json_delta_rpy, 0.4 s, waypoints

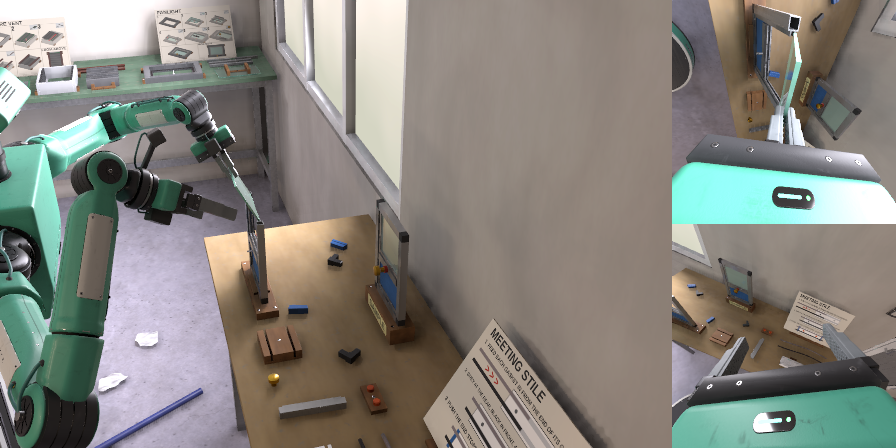R 472 -368 635, 83 17 -54, 41 -84 36, 110. L 581 275 394, 42 -23 -87, 90 -2 44, 4. Base. Camera 390 -1506 1253, 23 84 -50, 96 -27 -1

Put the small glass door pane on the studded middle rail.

{"right": {"position": {"x": -0.3, "y": -0.2, "z": 0.0}}, "left": {"position": {"x": 50.0, "y": 4.1, "z": 1.8}, "rotation": {"roll": -1.4, "pitch": 24.8, "yaw": -0.2}, "grip": 0.00}, "base": {"forward": 0.1, "left": -0.1, "turn_left": 0.0}}
